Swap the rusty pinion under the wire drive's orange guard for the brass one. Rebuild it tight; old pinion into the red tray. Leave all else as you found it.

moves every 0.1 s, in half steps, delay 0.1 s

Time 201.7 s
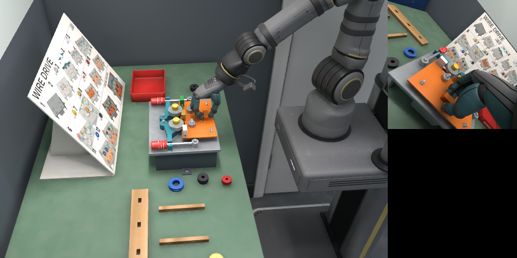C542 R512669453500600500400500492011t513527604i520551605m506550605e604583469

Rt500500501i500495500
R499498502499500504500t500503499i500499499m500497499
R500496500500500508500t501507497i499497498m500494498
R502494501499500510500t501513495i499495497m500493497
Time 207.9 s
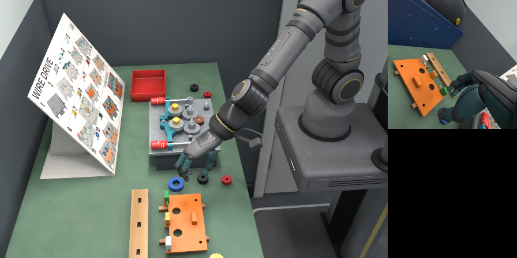C542 R505671403489599497408489461035t513515604i520563605m506563606e586584457

R501496550502480499500
R499496549504480499500
R501496550504480499500
R501496550504476499500
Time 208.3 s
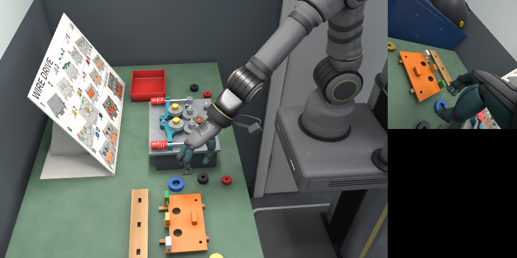C542 R506670410490600497413490452035t513515604i520563605m506563606e589583460

R500494552502472499500
R501494550502470499500
R499492549500468500500
R499492549502468501500
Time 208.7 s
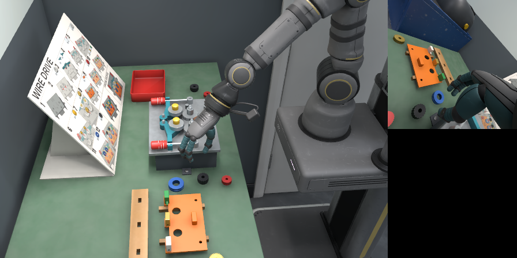C542 R506670418492600498420493440035t513515604i520563605m506563606e591583461

R498492551502468501500
R499492562504452499500
R502488584507418498500e461506537
R502486598507384496500
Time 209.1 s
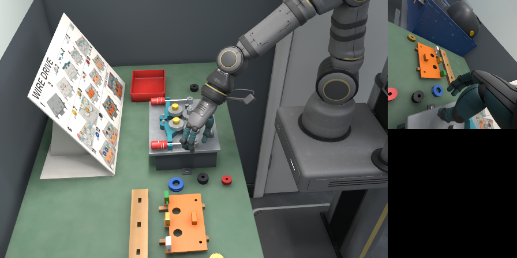C542 R506669427492600498434494425035t513515604i520563605m506563606e589583463

R501484600507362496500
R504484590507350496500
R503488578507346496500
R502490567507346496500
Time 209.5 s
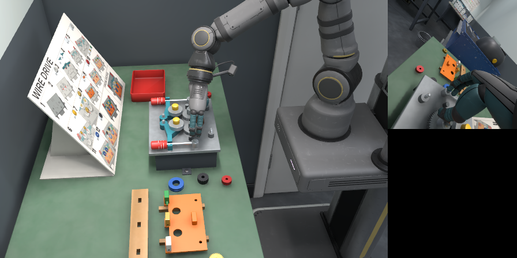C542 R507666440495600498500498400035t513515604i520563605m506563606e574588474

R499490562507346496500
R499494556507346496500
R499504548507346496500
R500516537507352496500
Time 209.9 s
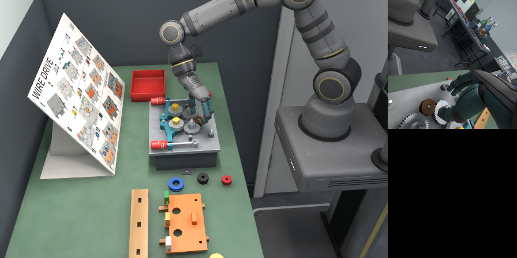C542 R507665449498600498573500432035t513515604i520563605m506563606e559597479

R498530522505366497500
R497540512505394497500
R497544503502432499500
R498540499
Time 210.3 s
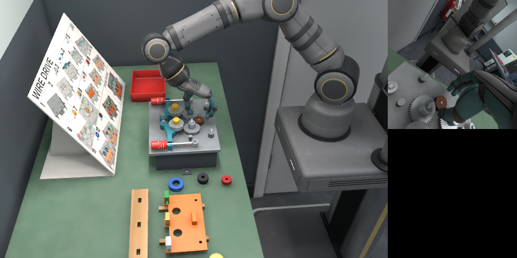C542 R507669453500600499600500493035t513515604i520563605m506563606e552603476

R500526500
R500514500
hold
hold
